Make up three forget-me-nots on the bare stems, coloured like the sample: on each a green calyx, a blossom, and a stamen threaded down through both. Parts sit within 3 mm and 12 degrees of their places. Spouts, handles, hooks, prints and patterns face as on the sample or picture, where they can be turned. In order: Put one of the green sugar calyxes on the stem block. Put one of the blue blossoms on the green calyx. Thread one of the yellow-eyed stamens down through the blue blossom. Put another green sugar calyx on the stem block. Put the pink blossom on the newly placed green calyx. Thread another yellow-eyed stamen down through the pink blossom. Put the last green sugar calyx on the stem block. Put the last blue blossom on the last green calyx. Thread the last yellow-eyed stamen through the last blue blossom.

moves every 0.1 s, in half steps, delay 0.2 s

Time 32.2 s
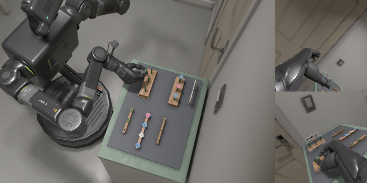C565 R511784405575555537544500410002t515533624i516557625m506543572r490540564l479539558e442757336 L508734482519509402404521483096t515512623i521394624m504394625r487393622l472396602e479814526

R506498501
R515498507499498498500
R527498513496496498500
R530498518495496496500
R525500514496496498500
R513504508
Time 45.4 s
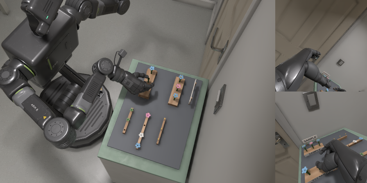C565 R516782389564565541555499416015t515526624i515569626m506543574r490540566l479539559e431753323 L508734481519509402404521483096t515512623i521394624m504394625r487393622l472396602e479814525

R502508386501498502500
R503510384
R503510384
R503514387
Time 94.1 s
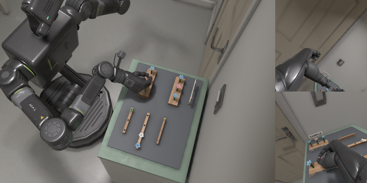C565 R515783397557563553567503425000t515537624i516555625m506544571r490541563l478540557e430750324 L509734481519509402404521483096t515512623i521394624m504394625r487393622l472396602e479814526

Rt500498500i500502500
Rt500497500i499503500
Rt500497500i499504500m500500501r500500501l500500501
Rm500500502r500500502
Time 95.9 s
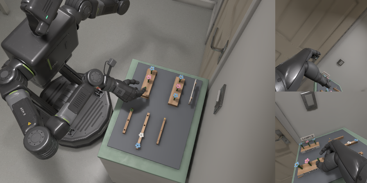C565 R505781383558565549563501423014t515527624i515567625m506544574r490541566l479539560e417748314 L508735482519509402404521483096t515512623i521394624m504394625r487393622l472396602e479815525

R449532426491508501500e425516467
R456530435494508502500e433510474
R469522453496506501500e451508483
R480514468e466508490
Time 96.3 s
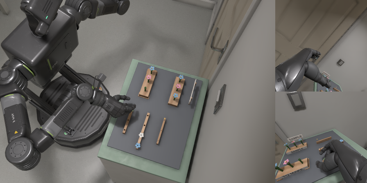C565 R494787367560568542559497419014t515526624i515567625m506544574r490541566l479539560e401752306 L508734481519509402404521483096t515512623i521394624m504394625r487393622l472396602e479815525

R488508484498502501500e484506494
hold
hold
hold
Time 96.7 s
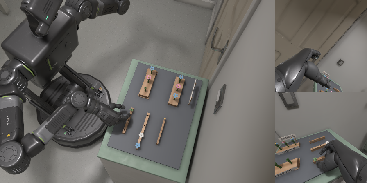C565 R490791360561569539557496418014t515526624i515567625m506544574r490541566l479539560e394753304 L508734481519509402404521483096t515512623i521394624m504394625r487393622l472396602e479815525

hold
R504504502t500503500i500498500
R510510507t500502500i500499500
R517518510m500500499r500500499l500500499
R520522510500498500500m499500500r500499500l500501500
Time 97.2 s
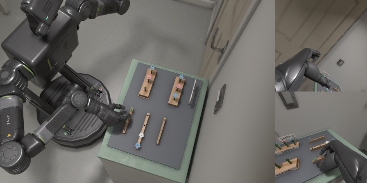C565 R490792360561569538557496418012t515528624i515566625m506544574r490541566l479539560e394754304 L508734482519509402404521483096t515512623i521394624m504394625r487393622l472396602e479815526

R517522510t500501500i500499500l500500499
R514516510t500502500i500498500m500500501r500500501l500500501
R506508505t500501500i500499500m501500500r500501500l500499500
Rt500501500i500499500m500500499r500501499l500500499
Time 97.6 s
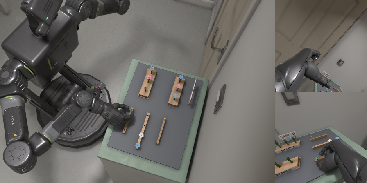C565 R494796363560570539557496418011t515529624i515565625m506544574r490540566l479539559e399756305 L509735482519509402404521483096t515512623i521394624m504394625r487393622l472396602e479815526

Rt500501500i500499500m499500500r499500500l501500500
R499498498m500500499r500500499
Rt500504500i500496500m500500501r500500501l500500501
Rt500504500i500495500
Rt500504500i500495500
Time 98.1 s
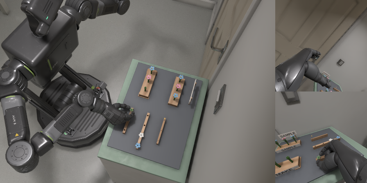C565 R495797363561569539557496418008t515531624i515564625m506543573r490540565l479539559e401757305 L508734482519509402404521483096t515512623i521394624m504394625r487393622l472396602e479815526

Rt500504500i501495500
Rt500504500i501495500
Rt500501499i500498499
Rt500500499i500499499m500500499r500500499l500500499
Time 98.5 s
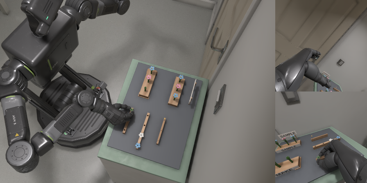C565 R495797363561569539557496418001t515535625i516558626m506543574r490541566l478539560e401757305 L508734482519509402404521483096t515512623i521394624m504394625r487393622l472396602e479815526

hold
Rm500500498r500500498
Rl501500499
hold
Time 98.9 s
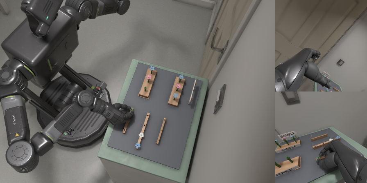C565 R495797363561569539557496418002t515534624i516558625m506544574r490541565l478539559e401757305 L508734482519509402404521483096t515512623i521394624m504394625r487393622l472396602e479815526

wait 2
R499498498
R498496497
R498488497
R499480498
R500466503
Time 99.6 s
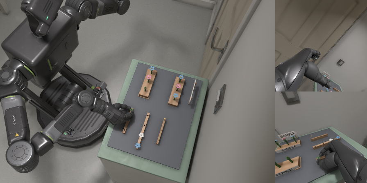C565 R495797363560569539557496418002t515534624i516558625m506544572r490541564l479539558e401757305 L508734482519509402404521483096t515512623i521394624m504394625r487393622l472396602e479815526

R504456512500502500500
R516450536500506500500
R528456563500512500500e585456543
R535466583501516502500
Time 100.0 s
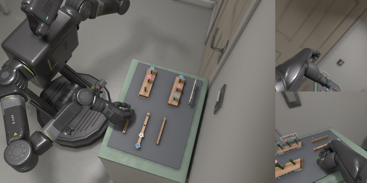C565 R495791364561569539557496418002t515534624i516558625m506544572r490541564l479539558e401754306 L508734481519509402404521483096t515512623i521394624m504394625r487393622l472396602e479815526

R536474588501518502500
R527484569501514502500
R517490544500508500500
R507494517
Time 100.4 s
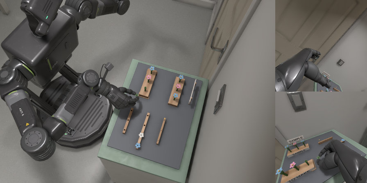C565 R501784377563570533549497413002t515534624i516558625m506544572r490541564l479539558e419746316 L509735482520509402404521483096t515512623i521394624m504394625r487393622l472396602e479815525

hold
hold
hold
hold
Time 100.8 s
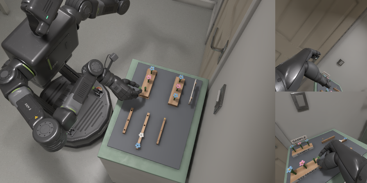C565 R504783383564570531546497411002t515534624i516558625m506544572r490541564l479539558e426745321 L508734481519509402404521483096t515512623i521394624m504394625r487393622l472396602e479814525

R507498503498502501500
R515498507
R525498514497502502500
R529498516497500502500
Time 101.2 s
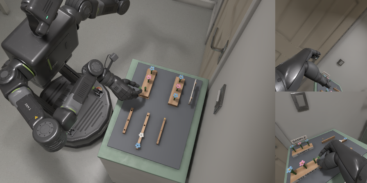C565 R504783383564570531546497411002t515534624i516558625m506544572r490541564l479539558e426745322 L508734482519509402404521483096t515512623i521394624m504394625r487393622l472396602e479815525

R524502513
R512504506
R503508500
R497508500
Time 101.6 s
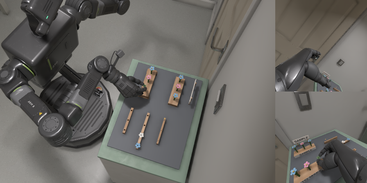C565 R510783386564572529545496411002t515534624i516558625m506544572r490541564l479539558e431744326 L509735482519509402404521483096t515512623i521394624m504394625r487393622l472396602e479815525

R497508500
R497506500
hold
hold
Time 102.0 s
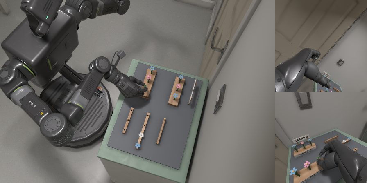C565 R510785386564572529545496411002t515534624i516558625m506544572r490541564l479539558e431745326 L508734481519509402404521483096t515512623i521394624m504394625r487393622l472396602e479814525

hold
R497502500
R497504500
R499504498
R499502498t500499500i500501500
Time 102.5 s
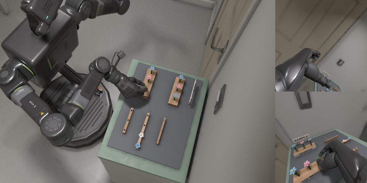C565 R510786386564572529545496411002t515534624i516558625m506544572r490541564l479539558e432746326 L508734482519509402404521483096t515512623i521394624m504394625r487393622l472396602e479814525

Rt500498500i500502500
Rt500497500i500503500
Rt500496500i499505500
Rt500498500m500500501r500500501l500500501
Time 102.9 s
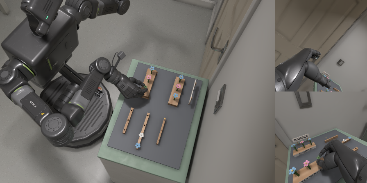C565 R510787386564572529545496411003t515533624i516558625m506544572r490541564l479539558e432746326 L509734482519509402404521483096t515512623i521394624m504394625r487393622l472396602e479815525

Ri499503500
Rm500500501r500500501
Rm500500501r500500501
Rt500499500
hold
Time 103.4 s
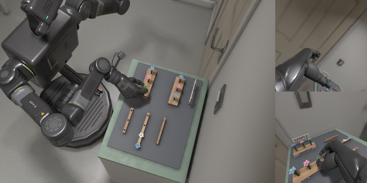C565 R510787386564572529545496411008t515530624i515563625m506544574r490540566l479539559e432746326 L509734482519509402404521483096t515512623i521394624m504394625r487393622l472396602e479815525

hold
R492486496i500501500
R483478487t500497500i500504500
R477474467t500493500i500508500
R475480444500498500500
R476490414502494499500
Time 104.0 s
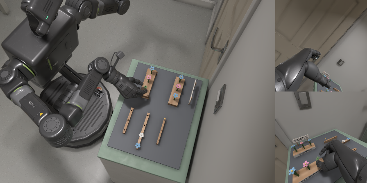C565 R509784385564572529545496411012t515528624i515565625m506544574r490540566l479539559e431745325 L509735482519509402404521483096t515512623i521394624m504394625r487393622l472396602e479815525

R476500391503492498500
R478510380503492498500
R479512377502494499500e388524440
R479516382502494499500e392524452
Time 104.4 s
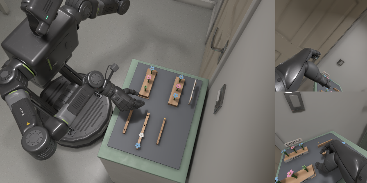C565 R504783369563571532548496413020t515522624i515571625m506544574r490540566l479539559e417747315 L508734481519509402404521483096t515512623i521394624m504394625r487393622l472396602e479815525

R479516382500494497500e393524461
R479520382502492496500e397528470
R480522379502492496500
R480522386503492498500
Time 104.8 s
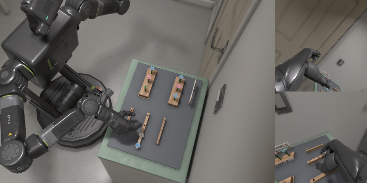C565 R501786346562570535552496415020t515522624i515571625m506544574r490540566l479539559e396752305 L509735482519509402404521483096t515512623i521394624m504394625r487393622l472396602e479815525

R482522395502494499500
R487514423502496499500
R490508448
R495504476500498500500
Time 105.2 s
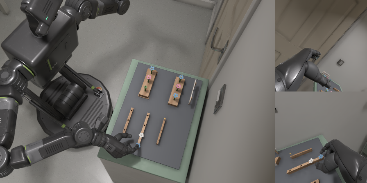C565 R497791325561568540557497418020t515522624i515571625m506544574r490540566l479539559e380756302 L508734481519509402404521483096t515512623i521394624m504394625r487393622l472396602e479815525

hold
hold
hold
hold
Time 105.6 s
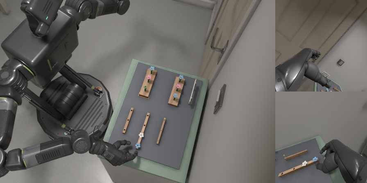C565 R497792320561568540557497418020t515522624i515571625m506544574r490540566l479539559e377757301 L508734481519509402404521483096t515512623i521394624m504394625r487393622l472396602e479815525

R498498501
hold
R500498503
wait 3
R505504504t500502500i500498500
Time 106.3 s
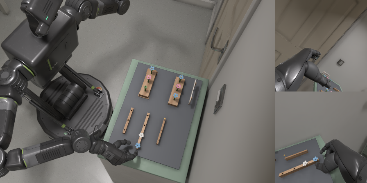C565 R497792321561568540557497418020t515522624i515571625m506544574r490540566l479539559e377757301 L508734481519509402404521483096t515512623i521394624m504394625r487393622l472396602e479815525

R510512507i500499500m500500499
R515518511i500499500m500500498r500500499l500500499
R518520512m500499500r499500500l500500501
R518518512t500501500i500499500m500499500r500500499l500500499
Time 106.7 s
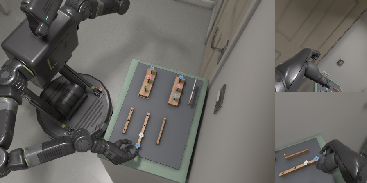C565 R498793322561568541557497418018t515524624i515570625m506544574r490540566l479539559e378758301 L508734481519509402404521483096t515512623i521394624m504394625r487393622l472396602e479815525

R515516511m500500501r500500501l500500501
R509508506i500499500r501500500l501500500
Rt500501500i500499500m500500499r500500499l500500499
Rm500501500r499500500l501500500
